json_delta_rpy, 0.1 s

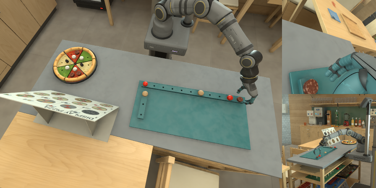R 460 494 63, 0 -1 -100, 78 63 -1, 43, tips 13 11 105, 17 67 105, 3 67 106. Base. Camera 880 64 763, -40 -11 -91, -24 97 -1

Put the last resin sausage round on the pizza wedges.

{}
